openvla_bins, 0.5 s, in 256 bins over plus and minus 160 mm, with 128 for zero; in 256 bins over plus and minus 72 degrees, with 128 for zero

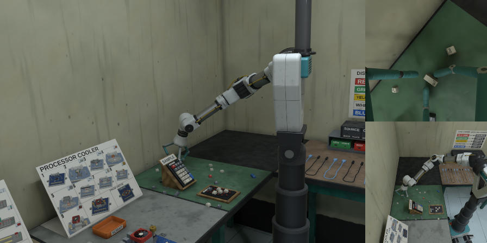R -54 259 1985, -26 90 35, 89 36 -27, 40, tips 0 -27 168, 23 14 168, -22 13 168. Base. Camera 724, -6 -97 -24

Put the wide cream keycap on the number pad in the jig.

127 134 129 128 127 128 40 128 134 128 123 125 128 134 125 128 128 128 128
